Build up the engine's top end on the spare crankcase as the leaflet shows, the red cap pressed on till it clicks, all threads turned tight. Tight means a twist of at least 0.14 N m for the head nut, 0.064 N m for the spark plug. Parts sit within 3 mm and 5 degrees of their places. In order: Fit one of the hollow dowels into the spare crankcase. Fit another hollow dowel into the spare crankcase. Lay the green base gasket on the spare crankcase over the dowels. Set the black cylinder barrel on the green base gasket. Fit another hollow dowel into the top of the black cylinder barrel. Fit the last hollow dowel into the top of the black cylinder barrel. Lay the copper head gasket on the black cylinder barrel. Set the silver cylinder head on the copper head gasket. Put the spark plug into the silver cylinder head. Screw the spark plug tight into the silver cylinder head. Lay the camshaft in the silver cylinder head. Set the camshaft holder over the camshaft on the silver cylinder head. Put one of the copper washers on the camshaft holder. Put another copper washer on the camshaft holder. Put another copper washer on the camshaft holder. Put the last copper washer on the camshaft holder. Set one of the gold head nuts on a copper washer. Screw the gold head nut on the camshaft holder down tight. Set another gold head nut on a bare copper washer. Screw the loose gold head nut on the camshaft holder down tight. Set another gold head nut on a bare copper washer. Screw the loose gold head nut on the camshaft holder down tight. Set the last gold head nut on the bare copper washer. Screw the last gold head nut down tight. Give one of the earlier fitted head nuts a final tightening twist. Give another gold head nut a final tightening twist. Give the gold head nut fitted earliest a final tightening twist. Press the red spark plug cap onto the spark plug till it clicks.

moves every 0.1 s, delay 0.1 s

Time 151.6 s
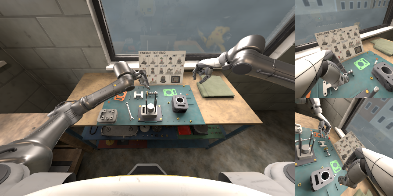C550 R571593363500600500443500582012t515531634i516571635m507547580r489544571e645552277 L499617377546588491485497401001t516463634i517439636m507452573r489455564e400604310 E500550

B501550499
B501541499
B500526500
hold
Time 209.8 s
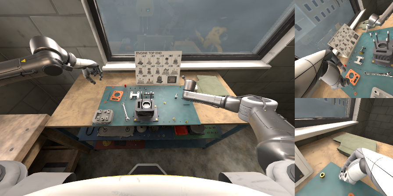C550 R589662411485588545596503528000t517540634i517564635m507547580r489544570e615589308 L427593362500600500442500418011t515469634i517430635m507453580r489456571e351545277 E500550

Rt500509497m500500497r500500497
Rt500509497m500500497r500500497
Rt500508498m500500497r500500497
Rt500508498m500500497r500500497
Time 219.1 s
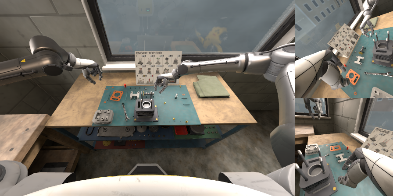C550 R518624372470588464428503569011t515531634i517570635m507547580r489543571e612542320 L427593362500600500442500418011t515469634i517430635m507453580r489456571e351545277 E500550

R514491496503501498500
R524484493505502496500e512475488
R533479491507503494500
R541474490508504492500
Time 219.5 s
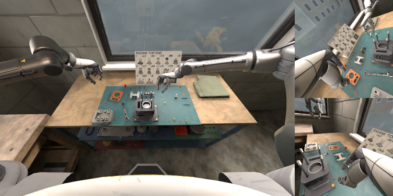C550 R525619371473591470430503571011t515531634i517570635m507547580r489543571e618532314 L427593362500600500442500418011t515469634i517430635m507453580r489456571e351545276 E500550

R545472488508505491500
R547470488509505491500
R547471488509504491500
R547471489508504491500
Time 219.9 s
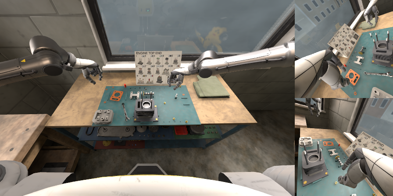C550 R545608367483597484435501576011t515531634i517570635m507547580r489543571e630520299 L427593362500600500442500418011t515469634i517430635m507453580r489456571e351545277 E500550

R546472489508505491500e520484462
R542474490507504491500e517487465
R536478491506503492500e514493470
R527484493504502494500
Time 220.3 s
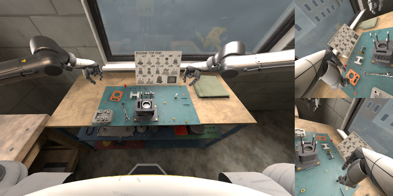C550 R564597364495600496441500580011t515531634i517570635m507547580r489543571e639516282 L426593363500600500442500418011t515469634i517430635m507453580r489456571e351545277 E500550

R518489496503502495500
R508494498
hold
R500499499
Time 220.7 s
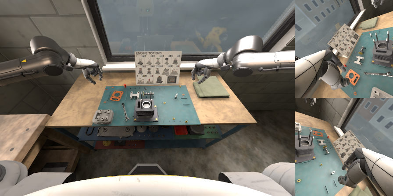C550 R571593363500600500442500582011t515531634i517570635m507547580r489543571e640515278 L426593363500600500442500418011t515469634i517430635m507453580r489456571e351545277 E500550

hold
B500499500
B503491500
B508478501
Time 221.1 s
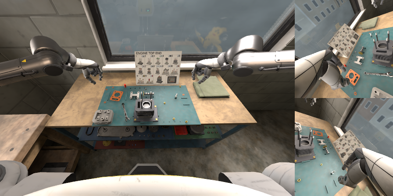C550 R571593363500600500442500582011t515531634i517570635m507547580r489543571e642515278 L427593363500600500442500418011t515469634i517430635m507453580r489456571e352545278 E500550

B513463502
B516454503
B518451503
B516455502
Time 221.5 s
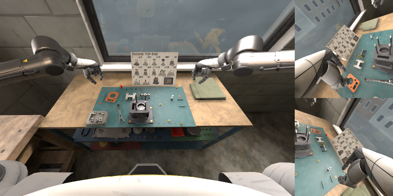C550 R572593363500600500442500582011t515531634i517570635m507547580r489543571e644515279 L427593363500600500442500418011t515469634i517430635m507453580r489456571e354546279 E500550

B512464502
B507480501
hold
hold
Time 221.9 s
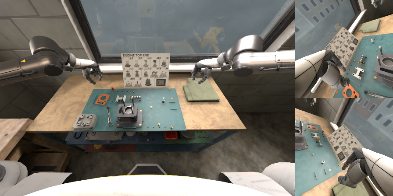C550 R569593362499600500442500582011t515531634i517570635m507547580r489543571e638515277 L425593362500600500443500418011t515469634i517430635m507453580r489456571e348545276 E500550

hold
hold
hold
hold
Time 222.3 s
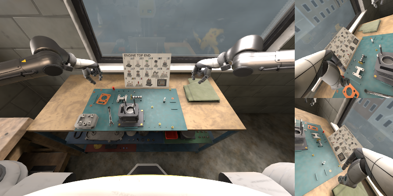C550 R571593363500600500442500582011t515531634i517570635m507547580r489543571e641515278 L427593363500600500442500418011t515469634i517430635m507453580r489456571e352545277 E500550

hold
hold
hold
hold
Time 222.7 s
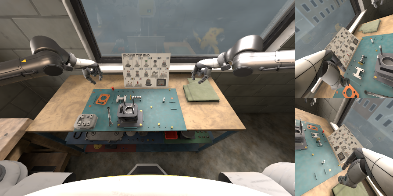C550 R571593363500600500442500582011t515531634i517570635m507547580r489543571e640515278 L426593363500600500443500418011t515469634i517430635m507453580r489456571e351545277 E500550

hold
L501499502
L500499509499500499500
L500499519498499498500
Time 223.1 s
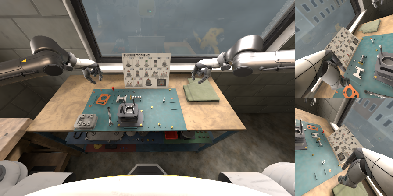C550 R571593363500600500442500582011t515531634i517570635m507547580r489543571e640515278 L426593364500600500442500418011t515469634i517430635m507453580r489456571e351546279 E500550

L500499528498499497500
L502499536497499496500
L506500542495500496500
L511500545494501495500
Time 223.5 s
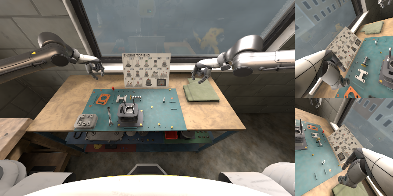C550 R571593363500600500442500582011t515531634i517570635m507547580r489543571e640515278 L427593377506600495443499418011t515469634i517430635m507453580r489456571e358551291 E500550

L517501545494501493500
L523501543494502492500
L529500539493504492500
L534499535493506492500
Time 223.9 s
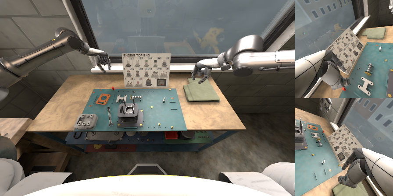C550 R571593363500600500442500582011t515531634i517570635m507547580r489543571e640515277 L435594395516597483440496420011t515469634i517430635m507453580r489456571e373556309 E500550

L538499529493506491500
L539499523494506491500e547502535
L537499516495506493500e544497530
L532498511496505494500e539496524
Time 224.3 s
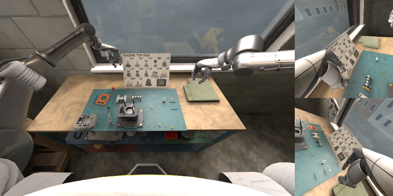C550 R571593362500600500442500582011t515531634i517570635m507547580r489543571e640515277 L451594407526592470432495426011t515469634i517430635m507453580r489456571e391557323 E500550

L527497507497504495500e533499517
L519498503498503496500e525498513
L511498501
L504499499500500499500
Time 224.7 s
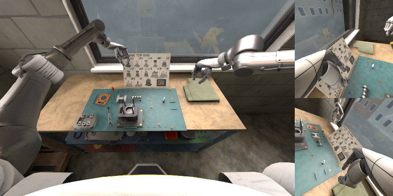C550 R571593362500600500442500582011t515531634i517570635m507547580r489543571e640515277 L462593410530588464428497431011t515469634i517430635m507453580r489456571e400556328 E500550

hold
hold
L498499498500500500500
hold
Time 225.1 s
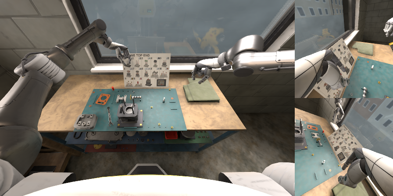C550 R571593362500600500442500582011t515531634i517570635m507547580r489543571e640515277 L463593410530588464428497431011t515469634i517430635m507453580r489456571e400556329 E500550

L499503499t500501500
L500510499
L500521498
L499532498
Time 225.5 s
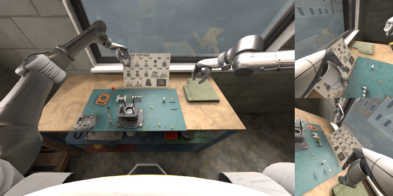C550 R571593362500600500442500582011t515531634i517570635m507547580r489543571e640515277 L463596410530588464428497431012t515469634i517430635m507453580r489456571e401558328 E500550

L499542498
L499550498
L499554498
L500555498e517524501
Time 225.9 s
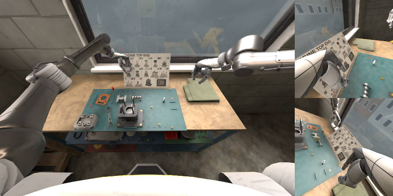C550 R571593362500600500442500582011t515531634i517570635m507547580r489543571e640515277 L463615410530588464428497431012t515470634i517430635m507453580r489456571e404569328 E500550

L499555498
L499554498500500500500
L500552498
L500546498
